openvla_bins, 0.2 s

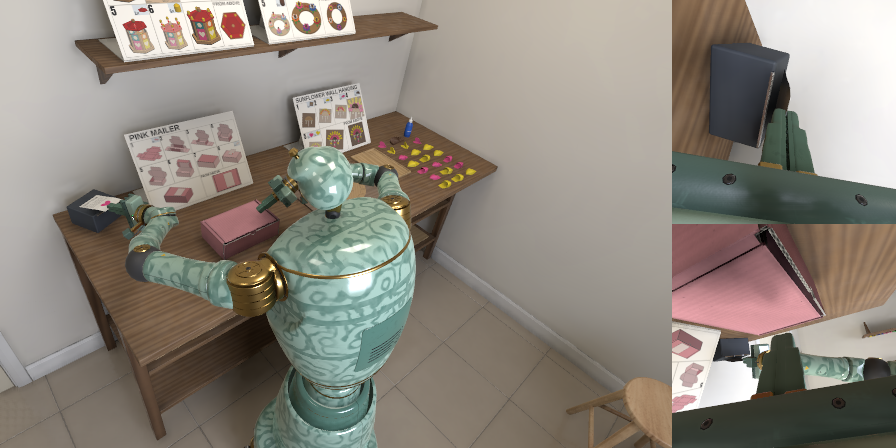R -257 -52 1403, -78 63 2, 48 61 -64, 0. L -737 -55 1355, -94 -18 29, -2 -80 -60, 0. Base. Camera 1819, 13 -76 -64

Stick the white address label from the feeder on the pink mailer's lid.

128 128 128 128 128 128 0 136 117 111 128 128 128 0 128 128 128
